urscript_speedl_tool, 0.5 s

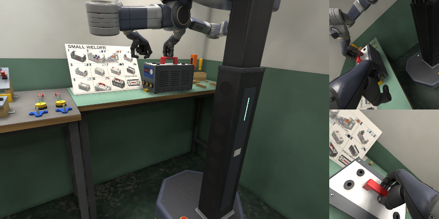R 29 72 1209, 3 100 -1, -58 3 81, 20, tips 16 27 124, 24 62 125, 5 62 125, -13 61 121, -28 59 109. L -116 73 942, 0 100 0, -84 0 -55, 16, tips 17 -25 106, 17 -69 107, 7 -43 74, -10 -41 66, -21 -39 60. Base. Camera 1104, 2 34 94, 100 -5 0

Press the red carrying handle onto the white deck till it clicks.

speedl(in_tool([0.001, 0.000, 0.000, 0.00, 0.00, 0.00]), a=5) # right
rq_move(162) # right
set_thumb([-0.001, -0.010, 0.000]) # right
set_index([-0.003, 0.018, 0.000]) # right
set_middle([-0.001, 0.017, 0.000]) # right
set_ring([0.000, 0.018, 0.000]) # right
set_little([0.001, 0.026, 0.000]) # right
speedl(in_tool([0.000, 0.001, 0.000, 0.00, 0.00, 0.00]), a=5) # left
rq_move(212) # left
set_thumb([0.000, 0.000, 0.000]) # left
set_index([0.000, 0.000, 0.000]) # left
set_middle([0.000, 0.000, 0.000]) # left
set_ring([0.000, 0.000, 0.000]) # left
set_little([0.000, 0.000, 0.000]) # left
set_base([0.000, 0.000, 0.000])
